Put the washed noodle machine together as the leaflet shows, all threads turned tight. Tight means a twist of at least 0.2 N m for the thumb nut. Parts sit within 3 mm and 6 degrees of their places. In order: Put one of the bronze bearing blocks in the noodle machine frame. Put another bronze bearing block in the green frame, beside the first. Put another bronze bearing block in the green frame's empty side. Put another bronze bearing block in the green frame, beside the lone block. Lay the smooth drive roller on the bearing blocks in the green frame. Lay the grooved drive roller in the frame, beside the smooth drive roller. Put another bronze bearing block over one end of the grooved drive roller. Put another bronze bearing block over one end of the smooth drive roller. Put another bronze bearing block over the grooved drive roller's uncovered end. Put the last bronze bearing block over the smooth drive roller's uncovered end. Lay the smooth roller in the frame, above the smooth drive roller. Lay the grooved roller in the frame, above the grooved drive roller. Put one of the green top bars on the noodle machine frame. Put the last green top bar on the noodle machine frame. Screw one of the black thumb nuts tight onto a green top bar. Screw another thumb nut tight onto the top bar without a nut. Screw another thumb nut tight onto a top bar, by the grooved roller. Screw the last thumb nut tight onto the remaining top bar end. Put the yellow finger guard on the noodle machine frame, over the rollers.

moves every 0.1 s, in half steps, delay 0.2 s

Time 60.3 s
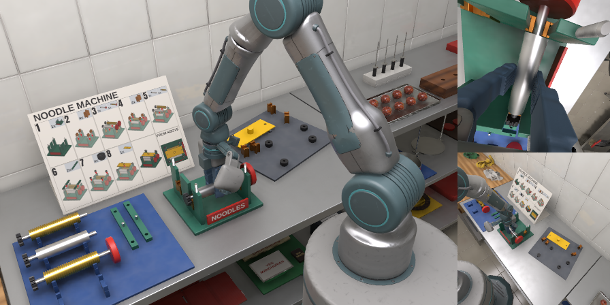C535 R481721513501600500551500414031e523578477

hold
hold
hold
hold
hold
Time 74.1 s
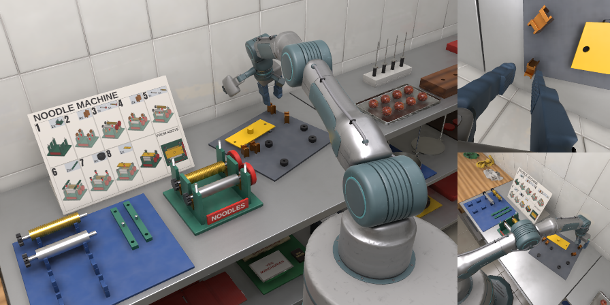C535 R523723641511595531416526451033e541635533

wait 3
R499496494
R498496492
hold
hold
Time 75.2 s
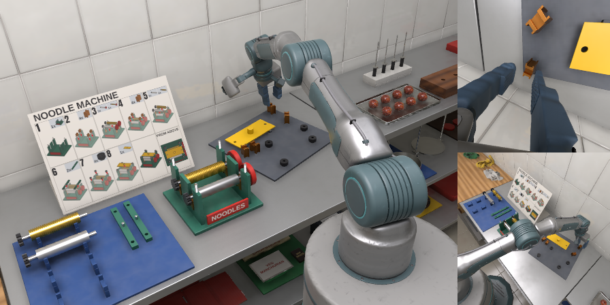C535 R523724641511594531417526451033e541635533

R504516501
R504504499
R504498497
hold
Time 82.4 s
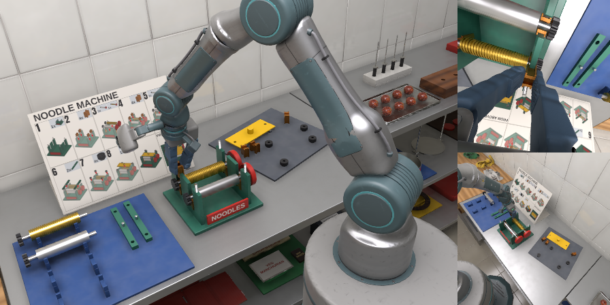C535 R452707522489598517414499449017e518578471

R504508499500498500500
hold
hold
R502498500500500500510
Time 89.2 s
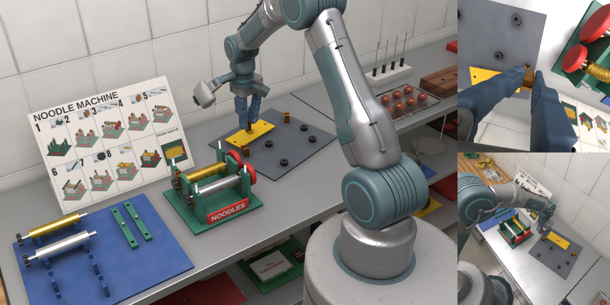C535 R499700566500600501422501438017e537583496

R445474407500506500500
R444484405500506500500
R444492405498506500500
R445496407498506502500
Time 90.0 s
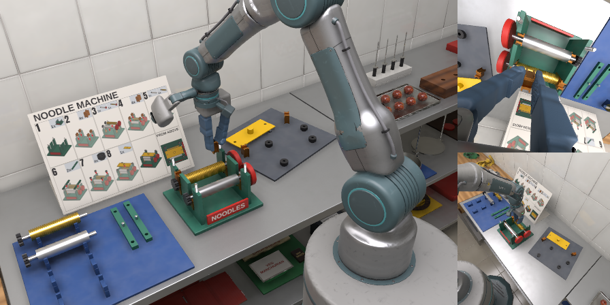C535 R476693526501600501416501445017e532572473

R454520423500504502500
R463522438
R477522458498502502500
R486518472
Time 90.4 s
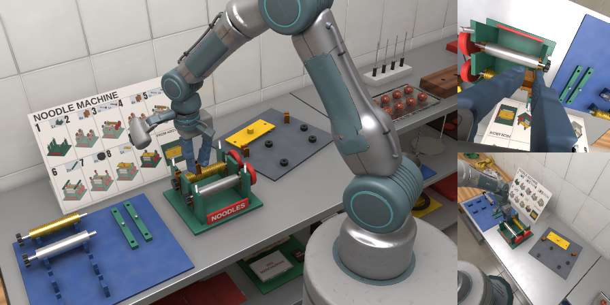C535 R465698509501600501415501448017e526572467

R493510487
hold
hold
hold
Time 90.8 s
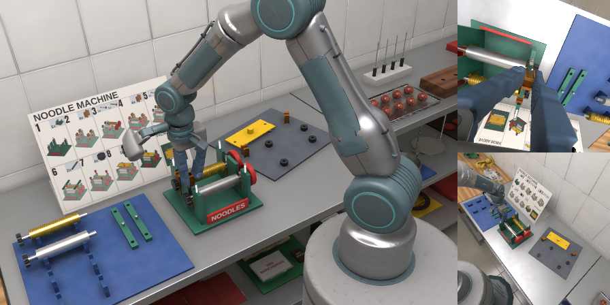C535 R462702503500600500414500449017e523574466

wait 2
R504496501
R507496503
hold
R502498500
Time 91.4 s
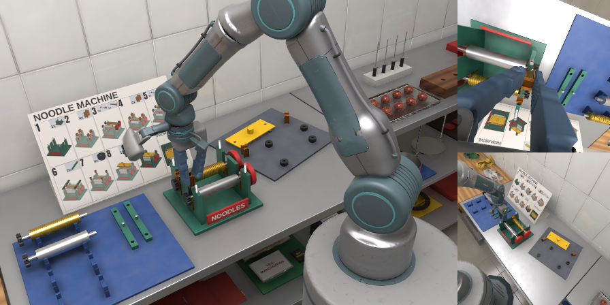C535 R462701504500600500414500449017e523574466

hold
hold
hold
hold
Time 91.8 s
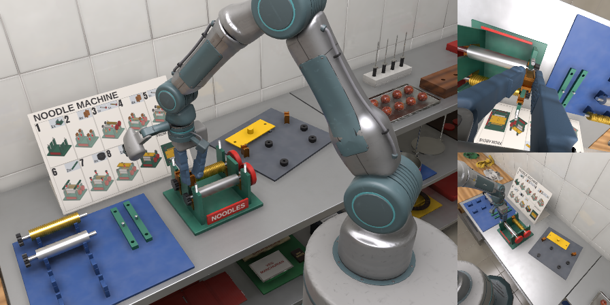C535 R462702504500600500414500449017e523574466

hold
R504500499
R504506497498498498500
R504508497
R502508500
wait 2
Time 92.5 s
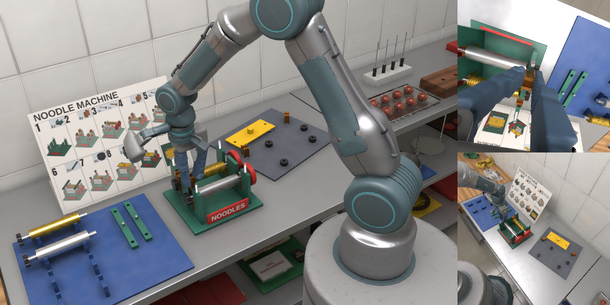C535 R462703504501600499415500448017e522574466

hold
R504520499
R504542499
R502542500
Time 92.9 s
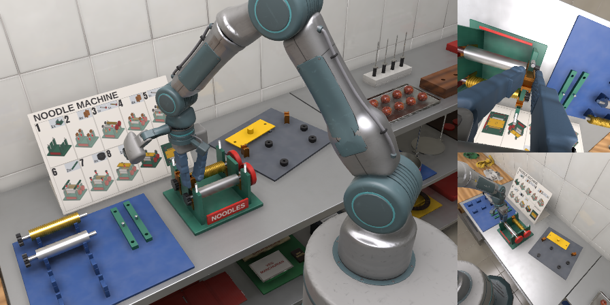C535 R462704504501600499415500448017e522575467

R502526500
R502510500
hold
R502496500
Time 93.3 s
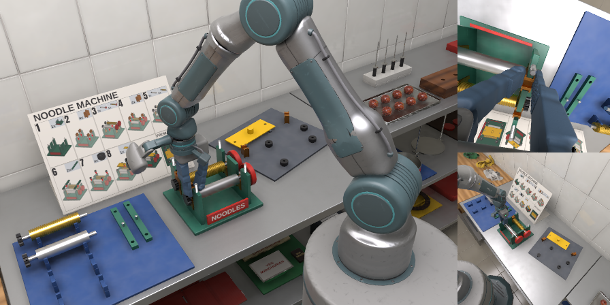C535 R462712504501600499415500448017e518578469

hold
R502498500500500500510
R502498500500500500505
hold
hold
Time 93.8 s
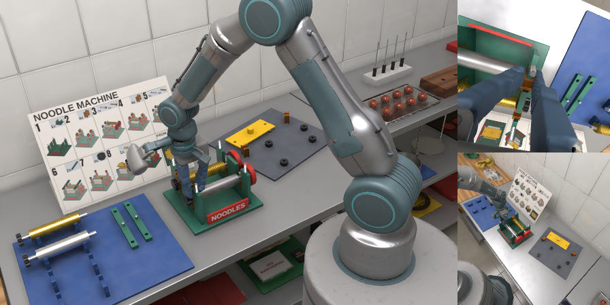C535 R462712504501600499415500448017e517578469

hold
hold
R502478498
R500458498
R502456500
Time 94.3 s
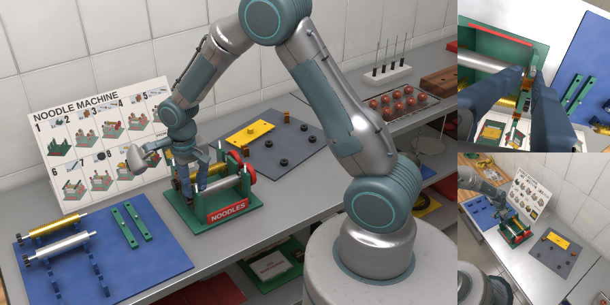C535 R462712504501600499415500448022e517578469

R505464505500500502506
R514466522500502500500
R525460542500504500500
R538460570500504500500
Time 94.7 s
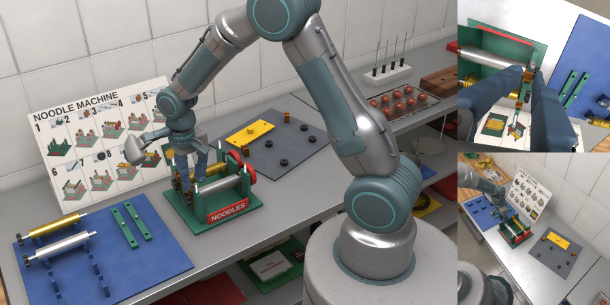C535 R462705504500600499415500448022e522575467

R549460594500506500500
R556466607500506500500
R556474609502508500500
R556482609502508500500
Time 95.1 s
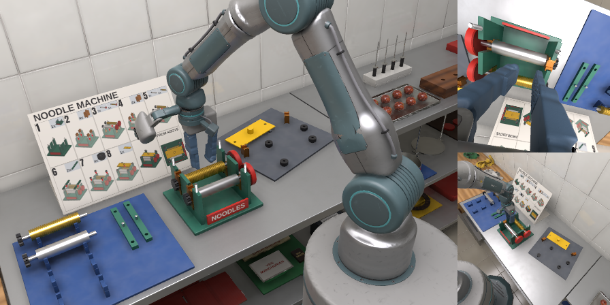C535 R468698515500600499413500450028e528573471

R556490609502508500500
R559502611502508500500
R556514609502508500500
R554532606502508498500
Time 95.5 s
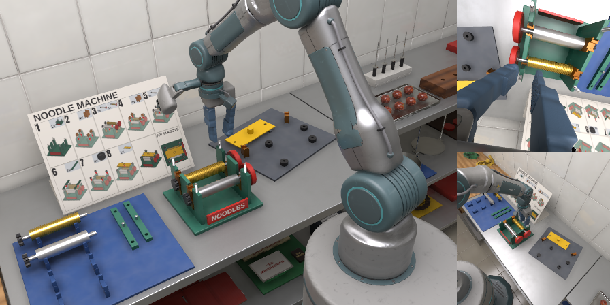C535 R481693542500600499410499456028e532576481

R550548598504506497500
R543570583504506499500
R533584563504506499500
R520584539502506500500
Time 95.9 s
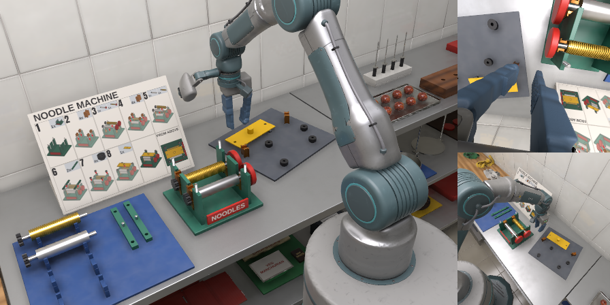C535 R493699565500600499408500461028e534584496

R510572520
R503554505
R500536500
R499518496
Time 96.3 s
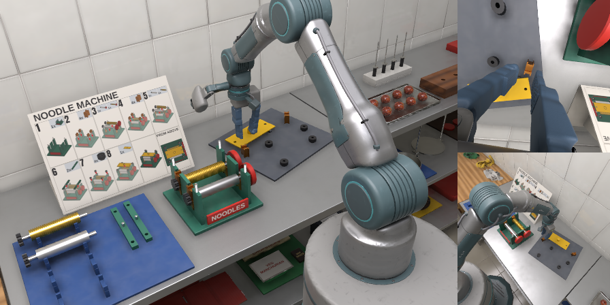C535 R498717576500600499407500465028e533595507

hold
hold
R500496498
hold
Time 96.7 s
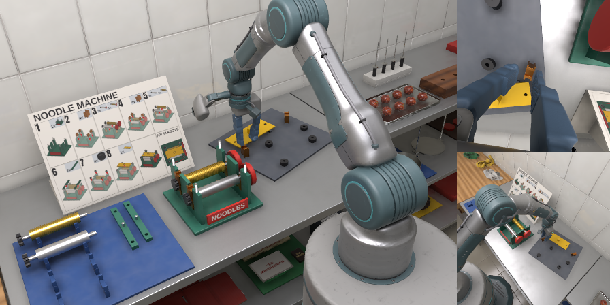C535 R498722576500600500407500464028e532597509

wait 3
R499498496
R497498495
hold
hold
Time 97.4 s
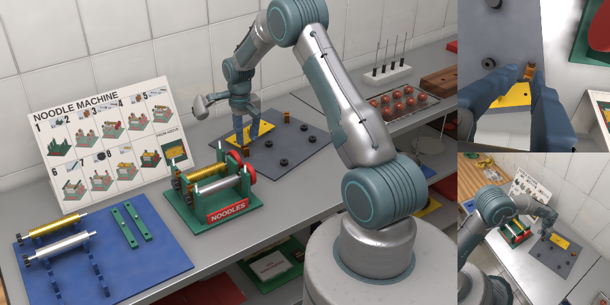C535 R498722576500600500407500464028e532597509

hold
R500512498502502500500
R500528498
R500536498
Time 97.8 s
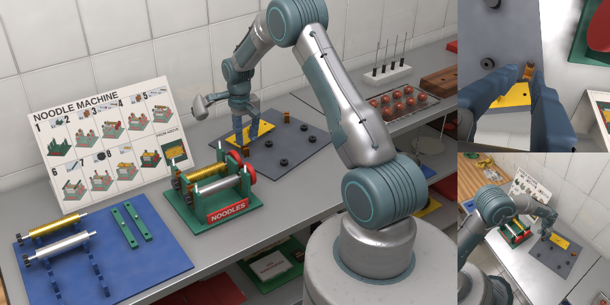C535 R498722576500600500407500464028e532597509

R500530500500500502500
R502518500
R504504499
R504498497
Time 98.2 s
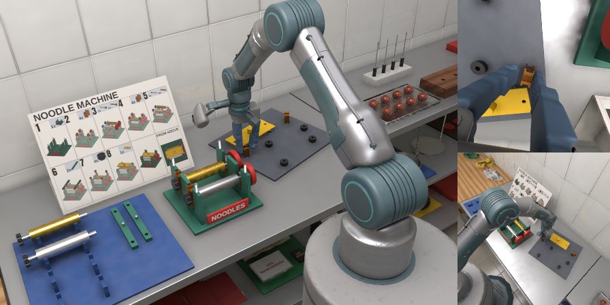C535 R498730576500600500406500465028e530601511

hold
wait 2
R500496498500500500473
hold
hold
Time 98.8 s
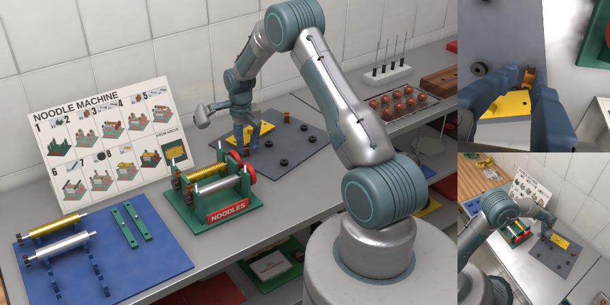C535 R498730576500600500406500465028e531601512

hold
hold
hold
hold
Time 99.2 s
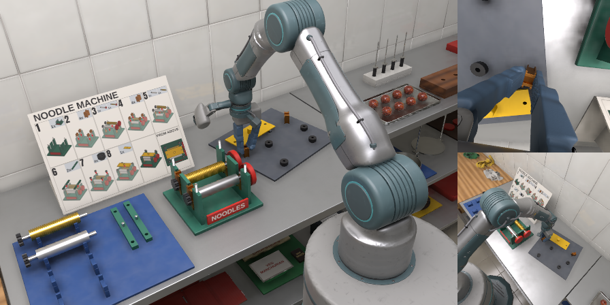C535 R498730576500600500406500465017e531601512

hold
R499476496
R498452490500498500500
R491426475502496500500
R484414458500492500500
R479410445500490500500
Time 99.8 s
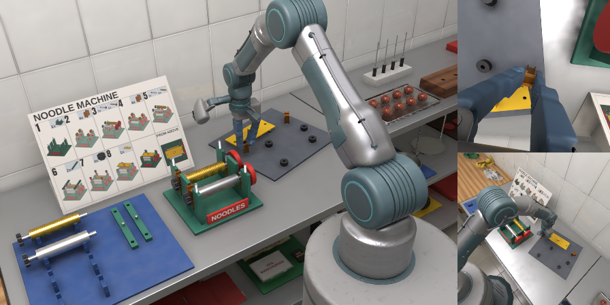C535 R498724575500600500407500464017e531599510

R478416439498490498500
R474422432498490498500
R471428428498490500500
R471438424500490500500
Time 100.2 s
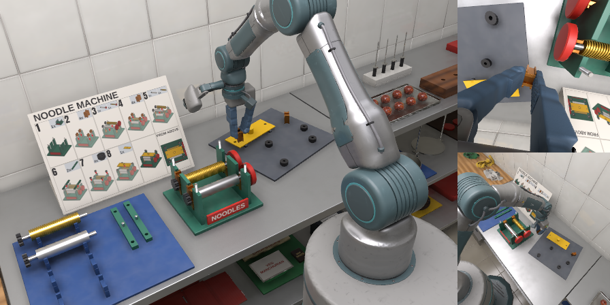C535 R493706564500600501409500458017e533586498

R471450426500492500500
R477470443498494500500
R486486462498496500500
R490502471
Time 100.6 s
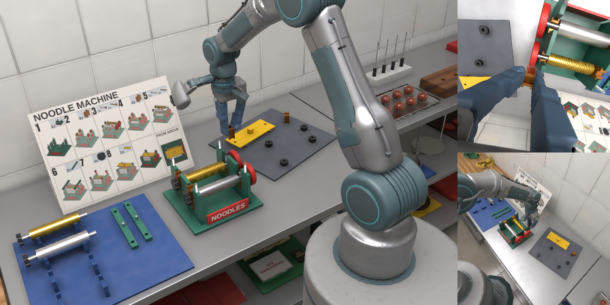C535 R487694550500600501412500452017e534576484

R491508473498498500500
R491516477500496500500
R495524485
R498528490
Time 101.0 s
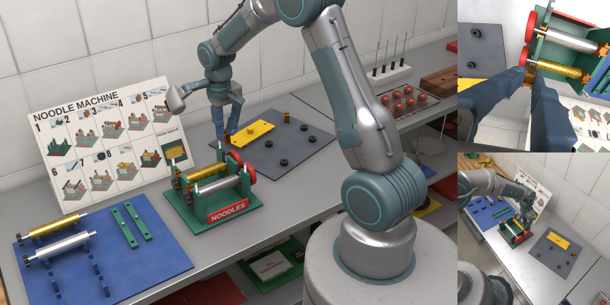C535 R484695542500600500413500450017e534575481

R501528494
R501516496
hold
hold
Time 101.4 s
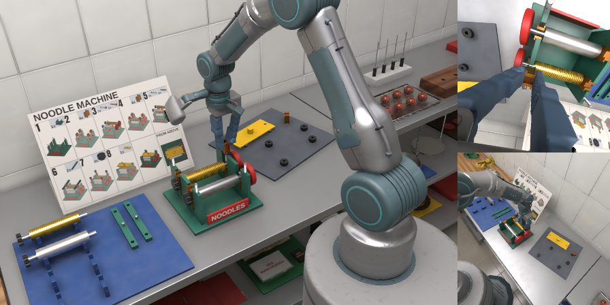C535 R484701541500600500414500449017e532576482

hold
hold
R502498500
hold
R502498500
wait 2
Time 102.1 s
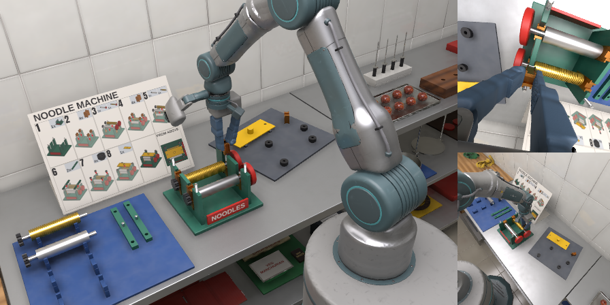C535 R484701541500600500414500449017e531577482

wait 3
R502500498498498500500
R503504495496498501500
R504508497
R502508498
R502504498
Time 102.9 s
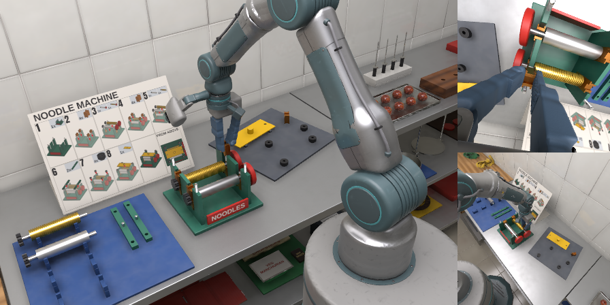C535 R484702541499600499414499449017e531577483

R502500498
hold
hold
R500516498
R500534498
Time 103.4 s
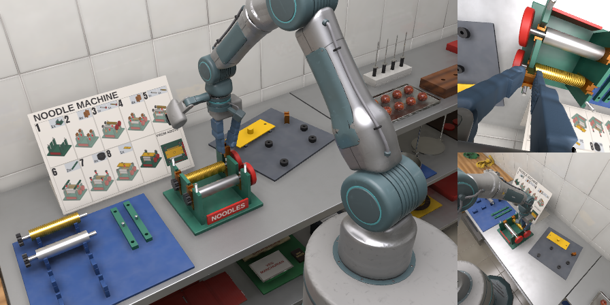C535 R484704541499600499414499449017e531578484

R500534500
R502522498
R502510498
hold
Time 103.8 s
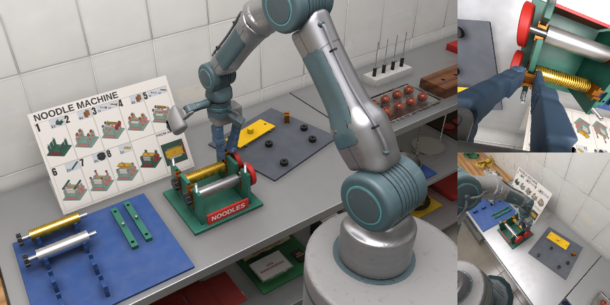C535 R484709541500600498414499449017e529580486

hold
hold
R502496498500500500510
R502496498500500500505
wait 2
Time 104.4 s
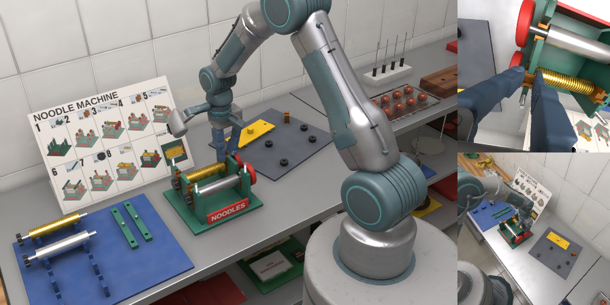C535 R484711541500600499414499449017e528581487

hold
hold
hold
hold
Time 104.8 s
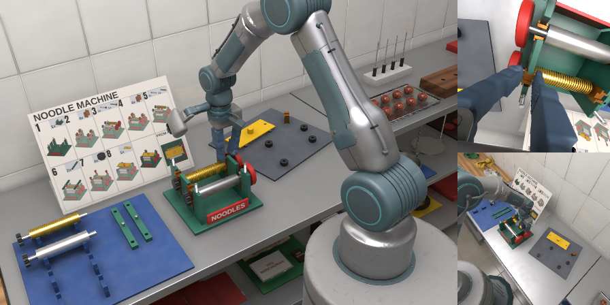C535 R484711540500600499414499449021e528581487

hold
R500478498
R500454500500500500507
R508424511500504500500
R519408525500510500500
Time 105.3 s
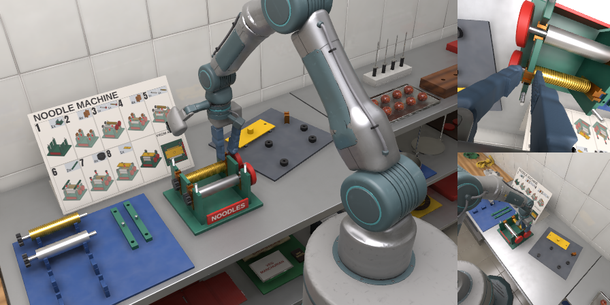C535 R484709540500600499414499449022e529580486

R536418556500514500500
R553446583500516498500
R563478600500518498500
R565500603500520500500
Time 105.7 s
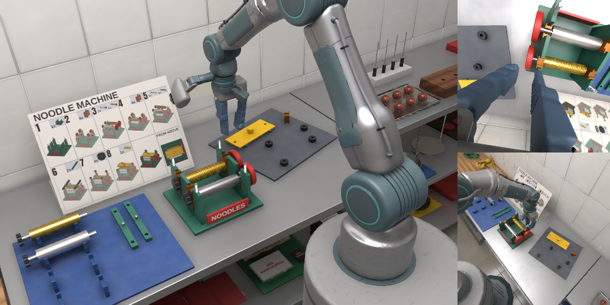C535 R488692547499600499411499454028e535575483

R565516603502520500500
R565524601502520498500
R563532600502522498500
R563536600502522500500
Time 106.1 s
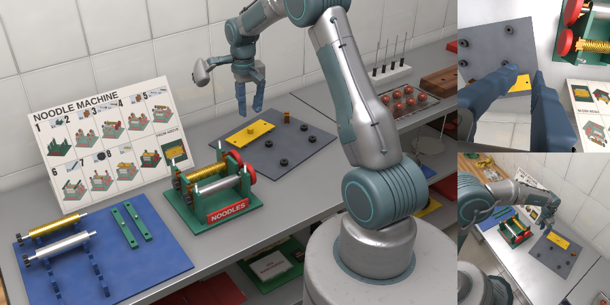C535 R503692572500600498405499469028e539581495

R560542598504520499500
R560544596504520499500
R558548595504520499500
R557552593502520500500
